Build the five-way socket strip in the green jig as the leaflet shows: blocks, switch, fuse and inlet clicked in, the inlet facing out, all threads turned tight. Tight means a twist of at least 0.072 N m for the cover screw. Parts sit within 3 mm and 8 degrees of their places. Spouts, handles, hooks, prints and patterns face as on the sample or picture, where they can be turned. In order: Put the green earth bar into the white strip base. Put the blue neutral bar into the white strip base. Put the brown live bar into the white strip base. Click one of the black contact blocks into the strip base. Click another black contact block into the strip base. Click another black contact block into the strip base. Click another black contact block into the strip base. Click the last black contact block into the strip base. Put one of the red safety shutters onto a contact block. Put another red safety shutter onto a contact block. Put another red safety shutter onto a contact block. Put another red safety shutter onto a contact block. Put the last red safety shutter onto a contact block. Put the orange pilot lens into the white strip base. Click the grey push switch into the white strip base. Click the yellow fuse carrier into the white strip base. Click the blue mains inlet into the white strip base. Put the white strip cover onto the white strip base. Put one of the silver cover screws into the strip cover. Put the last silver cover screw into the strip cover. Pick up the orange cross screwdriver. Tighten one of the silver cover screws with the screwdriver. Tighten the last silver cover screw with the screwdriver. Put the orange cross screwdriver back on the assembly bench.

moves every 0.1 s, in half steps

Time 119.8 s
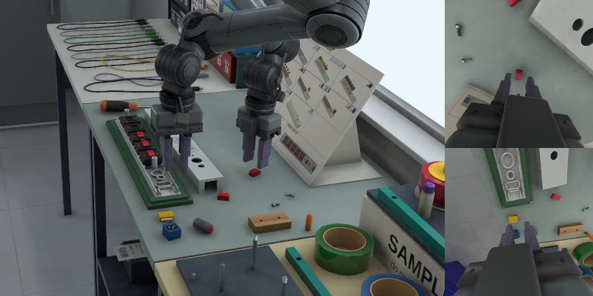C526 R484667568499600500594500534024e552577543 L529688614499600500428500570033e500584673

L500532500
L500518500
L500508500
hold
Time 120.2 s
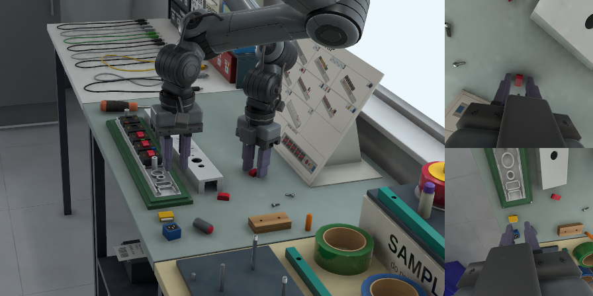C526 R485667568500600500594500534024e552577543 L529693614500600500429500570033e499586671

L500500500
L500500500500498500466
hold
hold
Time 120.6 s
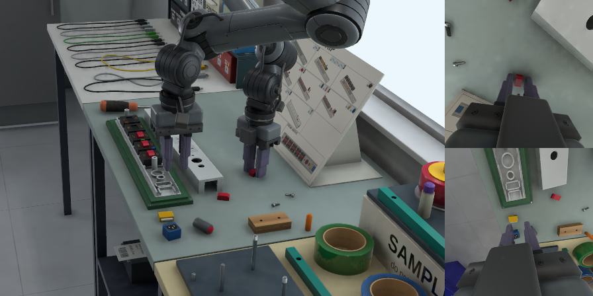C526 R484667568500600500594500534024e552577543 L529693614500600500428500569019e499586671

hold
hold
hold
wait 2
L493468504e506484519
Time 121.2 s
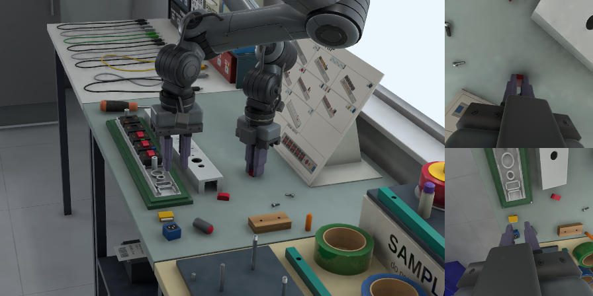C526 R484667568500600500594500534024e553577543 L529692614499600500428500569012e499586671

L480440510500498500500
L447444531500482500500
L411464547500466500500
L391478555500454500500
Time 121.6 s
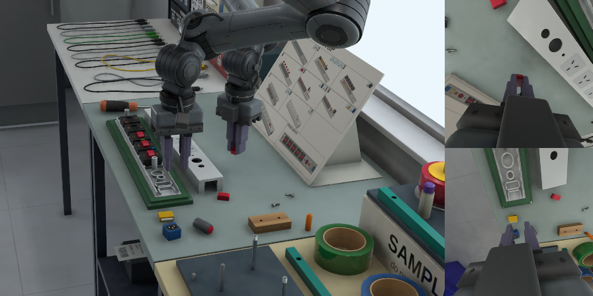C526 R484667568499600500594500534024e553577542 L515681621500600499417501556012e493583684

L389486556500448500500
L391490555501446501500
L391490555501444501500
L392488556500444500500e408486568
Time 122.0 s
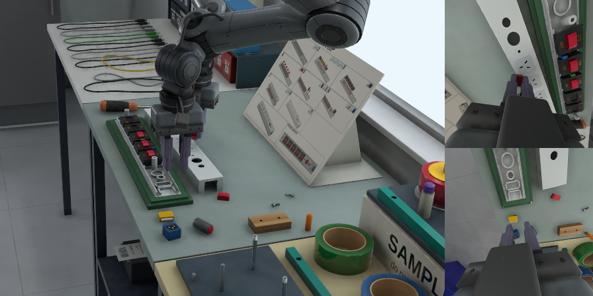C526 R485667568499600500594500534024e553576542 L490679633500600500401500516012e474585700

L392488556500446500500
L391490555499446501500
L392492553499448501500
L398496554500458500500
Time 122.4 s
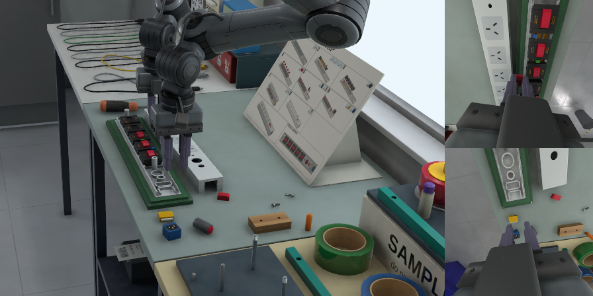C526 R484667568499600500594501534024e553577542 L466676645500600500403500476012e450577714

L409502546500470500500
L442518528499484499500
L478530511499494499500
L497524503
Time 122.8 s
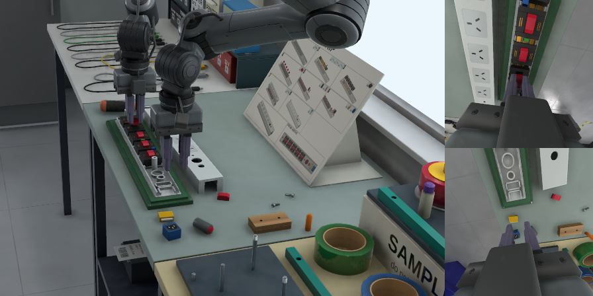C526 R484667568499600500594500534024e552577543 L455681650500600500406500466012e437571719

hold
hold
hold
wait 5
L500502500
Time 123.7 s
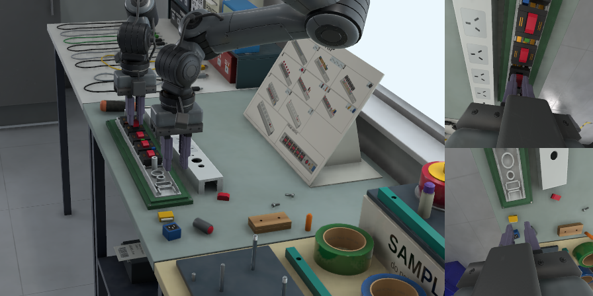C526 R484667568500600500594500534024e552577543 L456681650500600499406500466012e437571719

L500506500
L499508501
L500508500
L500508500
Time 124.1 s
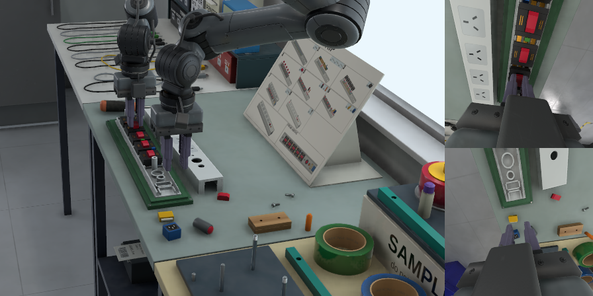C526 R484667568500600500594500534024e553577543 L455683650500600500406500466012e437572718

L499508499
L499506499e510502499
hold
L501502501
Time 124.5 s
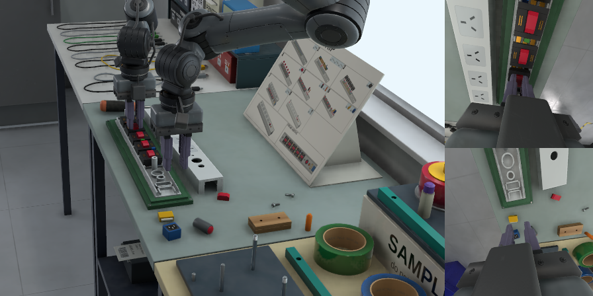C526 R485667569500600500594500534024e552577543 L455684650500600499406500466012e439572718

hold
hold
L500502500500500500512
hold
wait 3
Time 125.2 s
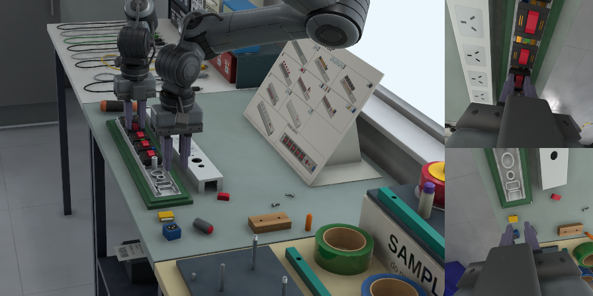C526 R484667568500600500594500534024e552577543 L455684650500600499406500466024e439572718

hold
hold
hold
R513500464e509498444 L509474489500500500510
R527500425e508500364 L523454474501496501500
